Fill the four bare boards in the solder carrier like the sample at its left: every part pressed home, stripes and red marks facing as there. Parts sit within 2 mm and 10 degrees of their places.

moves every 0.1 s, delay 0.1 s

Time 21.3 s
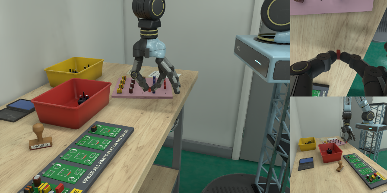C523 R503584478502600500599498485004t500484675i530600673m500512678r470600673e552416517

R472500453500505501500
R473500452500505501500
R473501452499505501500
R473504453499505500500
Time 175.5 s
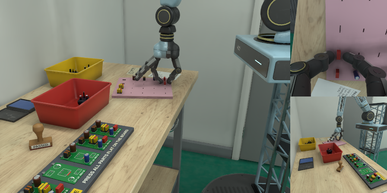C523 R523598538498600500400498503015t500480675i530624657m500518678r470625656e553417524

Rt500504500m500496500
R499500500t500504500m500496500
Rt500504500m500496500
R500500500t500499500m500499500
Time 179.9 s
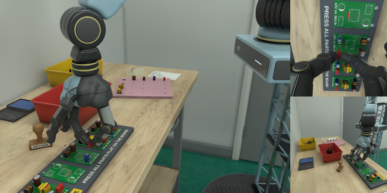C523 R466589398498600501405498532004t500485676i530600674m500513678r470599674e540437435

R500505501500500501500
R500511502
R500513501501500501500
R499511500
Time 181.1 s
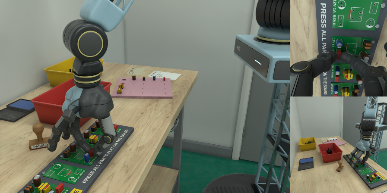C523 R466596398497600502405497532004t500485676i530600674m500513678r470599674e538441433

Rt500499500m500500499
Rm500501500
Rt500499500
Rt500499500m500501500
Rt500497500m500503500
hold
Ri500506497m500501500r500506497
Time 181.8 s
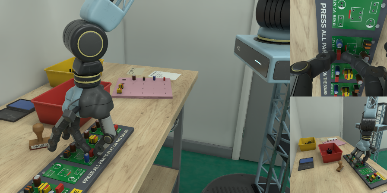C523 R466596398497600502405497532009t500483676i530600674m500515678r470599674e538441433

R500499500i500515491m500501500r500514492
Rt500499500i500516489r500516490
Ri500514490r500515490
Ri500510492r500512491
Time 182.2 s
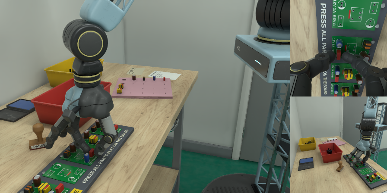C523 R466596398497600502405497532013t500481676i530613666m500517678r470611667e538441433

R500498500499500499500i500507494
R499497501r500504496
R499497501499501499500
Ri500502499
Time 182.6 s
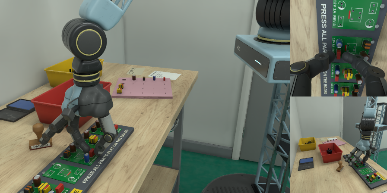C523 R465595399498600501405498532014t500481676i530623658m500517678r470623658e538441434

Rr500501499
hold
Rt500502500m500498500
R500501500t500505500m500495500
Rt500505500
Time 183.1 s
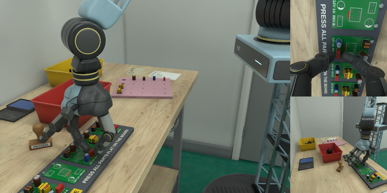C523 R466595398498600500406498533012t500481676i530625657m500516678r470624657e537441434

R500501500t500505500m500495500
Rt500501500m500495500
Rt500505498i500499501m500493497r500500501
R500501501t500513494i500495505m500481490r500496504
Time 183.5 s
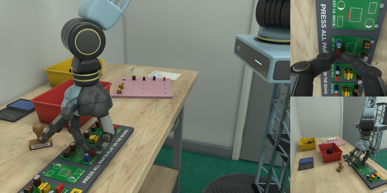C523 R465595398498600500406498533005t500484676i530625657m500513679r470624657e537441434

R500504501t500521490i500493506m500470483r500493506
R500506500t500522489i500492507m500469482r500493506
R500507500i500491507r500492506
R500508500i500493505r500492506
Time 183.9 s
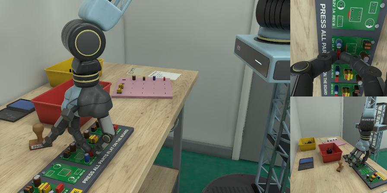C523 R466596398498600500406498533002t500486675i530616665m500511677r470618663e537441434

Ri500494504r500492506
Ri500496503r500492505
R500502500i500495503r500492505
R500498501
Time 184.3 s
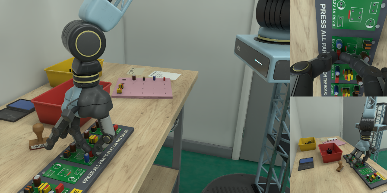C523 R466596398498600500406498533002t500486675i530609670m500511677r470607670e537442434

R500498501i500498501r500494503
Ri500497501
Ri500497502r500495502
Ri500496502r500495502
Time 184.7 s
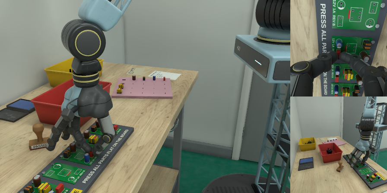C523 R466596398499600500406499533002t500486675i530604672m500511677r470600674e537441434

Rt500516493m500476488r500497501
R500499500t500505498i500500499m500491497r500501500
R500500500t500499500i500503498m500501500r500503499
hold
hold
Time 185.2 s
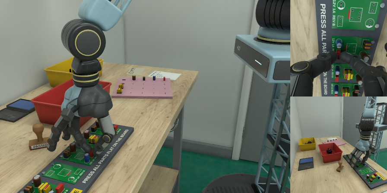C523 R466596398498600500406498533004t500485676i530602673m500512678r470599675e537441434

R500499500t500500499m500500499
R500496500t500497499m500502499
R500492501t500493500i500507496m500507500r500509495
R500487501t500489501i500514491m500511501r500516490
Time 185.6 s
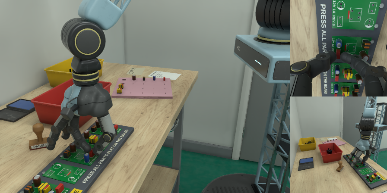C523 R465595398498600500406498533008t500483675i530604672m500514677r470600674e537441434

R501478505500501500500t500492501i500515489r500516489
R501470511500503500500i500512490r500515489
R501471520500506500500i500508493r500510492
R502478530501508500500i500505496r500507495
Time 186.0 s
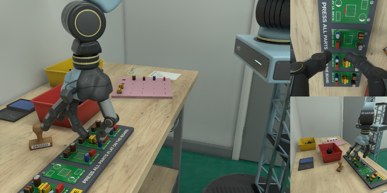C523 R466584402498600500407498536027t500474676i530620660m500524678r470620661e541435437

R503484541501511500500i500503498
R504486548500514500500i500502499r500502498
R504489555500516499500
R504492556500516499500
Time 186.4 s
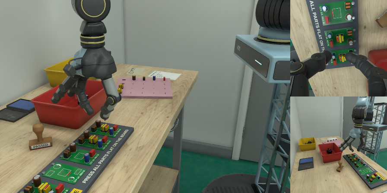C523 R467577420498600501415498552028t500474676i530625657m500524678r470624657e546427445

R503494556501516500500
R504496555501516500500
R504498556501516500500
R503500556501516500500
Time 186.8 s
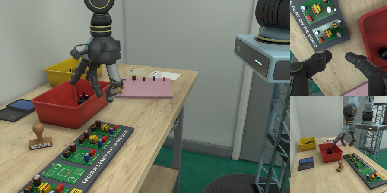C523 R469575445498600501430498572028t500474676i530624658m500524678r470624657e548421455

R504500556500516500500
R504500556500516500500
R504500556501516500500
R504500555501515500500
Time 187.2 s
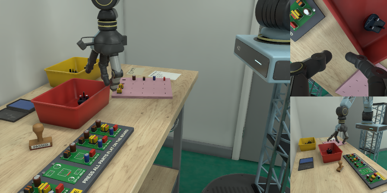C523 R470575470498600502450498587028t500474676i530624658m500524678r470624657e548418464

R503500555501515500500
R504501556501516499500
R504505556501516499500
R503510555500516500500
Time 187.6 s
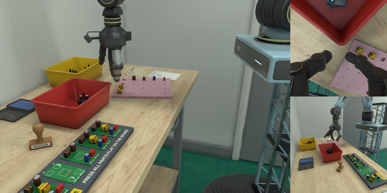C523 R472576494500600503472497596028t500474676i530624658m500524678r470624657e546418472

R503517555500516500500
R504523552501515500500
R503526543501512500500
R502524534501510501500
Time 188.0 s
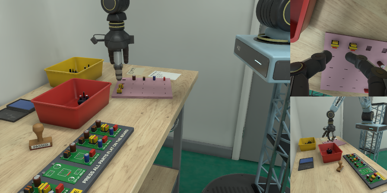C523 R474584517500600503495497600028t500474676i530624658m500524678r470624657e539422481

R502519524501507501500
R501513514501504500500
R500506505
R500502501
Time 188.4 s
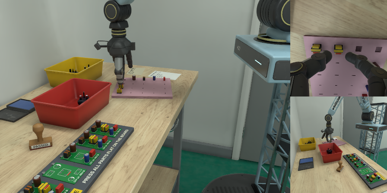C523 R474591526501600503504497600028t500474676i530624658m500524678r470624657e532428487

hold
hold
R500504500
R500509500500499500500
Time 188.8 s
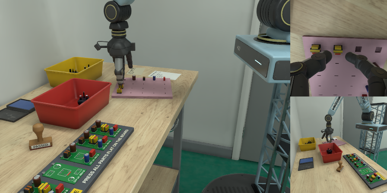C523 R474592526500600504504496600028t500474676i530624658m500524678r470624657e532428487

R499511500
R499510499
R500507499
R500504500
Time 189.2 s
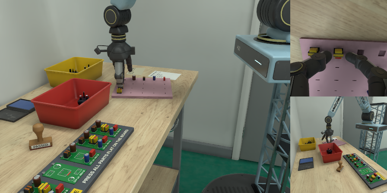C523 R474596526501600504503496600028t500474676i530624658m500524678r470624657e529431488

hold
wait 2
Rt500504500m500497500
Rt500505500m500495500
Rt500505500m500495500
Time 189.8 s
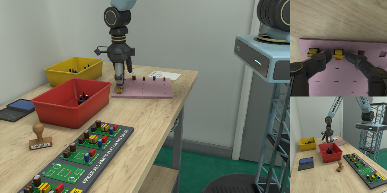C523 R474597526500600504503496600027t500474676i530624658m500524678r470624657e528431488

Rt500505500m500495500
Rt500501499m500498499
Rt500504499i500499501m500494498r500497503
Rt500504498i500495504r500494505
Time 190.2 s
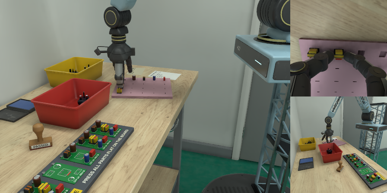C523 R474597526500600504503496600019t500478676i530624658m500521679r470624657e529431488

Ri500493506m500494498r500493506
Ri500493505m500494498r500492506
Ri500493505r500492506
Ri500494504r500492506
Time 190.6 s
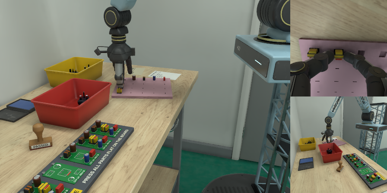C523 R474597526500600504503496600018t500479676i530617663m500520678r470617663e528431488

R501498500i500493505r500492505
R501493500i500493504r500494504
R500486500
R499477498i500497502r500498501
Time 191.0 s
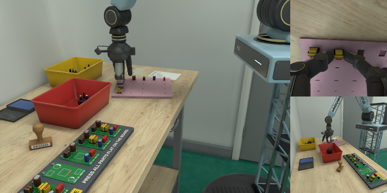C523 R474595526500600504503496600018t500479676i530609669m500520678r470608670e529430488

R499469494
R499467486500501500500
R498473478500502500500
R495480468500502500500
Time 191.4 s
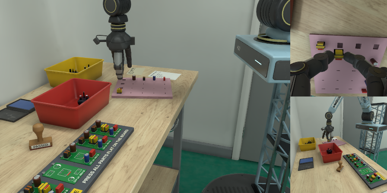C523 R474583523500600504503496600018t500479676i530606671m500520678r470606671e537424484

R494484459500503499500
R494487452500503499500
R493489449500503500500
R493492449500503500500
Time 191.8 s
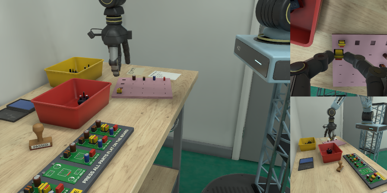C523 R472576506500600504508496600018t500479676i530606671m500520678r470606671e543420473

R494495449500504500500
R494498449500504499500
R493500449500503499500
R493500449499503500500
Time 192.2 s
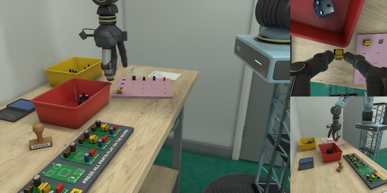C523 R469573484501600504513496599018t500479676i530606671m500520678r470606671e546420461

R494500449499503500500
R493500449500503500500
R493500449500503500500
R493500449500504500500
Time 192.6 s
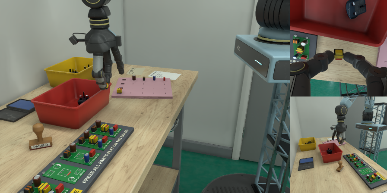C523 R466573461501600504518496598018t500479676i530606671m500520678r470606671e548423449

R494500450499504500500
R493500449499503500500
R493500449500503500500
R493503449500503501500
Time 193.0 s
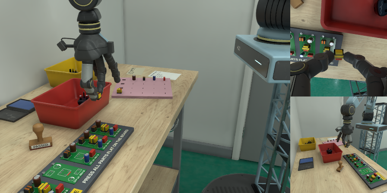C523 R463573439502600504523496597018t500479676i530606671m500520678r470606671e549428438

R493507449499503501500
R493512450499504500500
R493518451500504500500
R494522456500503500500
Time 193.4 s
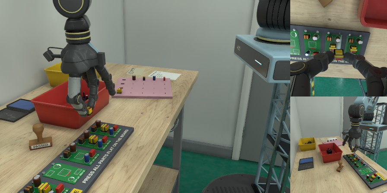C523 R460576416502600504529496596018t500479676i530606671m500520678r470606671e549435427

R496523464
R497520475499501501500
R498515484499501501500
R499508491
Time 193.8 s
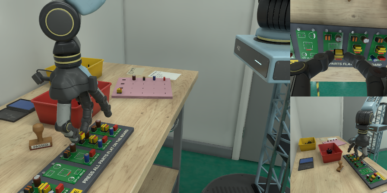C523 R458586400502600504532496595018t500479676i530606671m500520678r470606671e546446417

R499503498
hold
hold
hold
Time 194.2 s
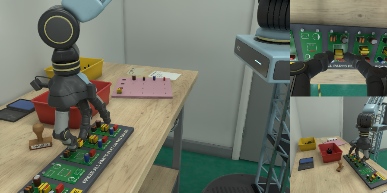C523 R457588398502600503532496595018t500479676i530606671m500520678r470606671e546448416

Ri500504498m500493497r500504498
hold
Ri500504498m500493498r500504498
Rt500504499i500503498m500494498r500503498
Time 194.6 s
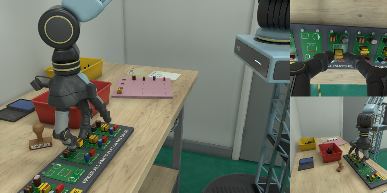C523 R457588398501600503532496595018t500478676i530610669m500520678r470609669e546448416

Ri500501499r500503498
Ri500501499r500503498
Ri500501499r500503498
hold
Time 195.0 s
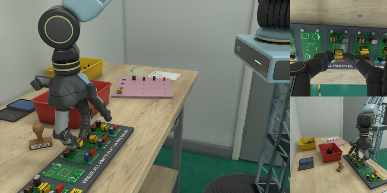C523 R457588398501600503532496595018t500478676i530608670m500520678r470614666e546448416

hold
Ri500505496r500510491
Ri500505496
Rr500510491
Rr500504497
